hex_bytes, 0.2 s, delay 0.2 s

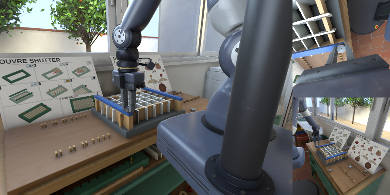R -58 194 523, 0 100 0, 70 0 -71, 27. Base. Camera 317, 0 29 96, 100 -2 0

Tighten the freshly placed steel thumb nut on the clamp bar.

8058007FF7FE8018BCFFF800800800
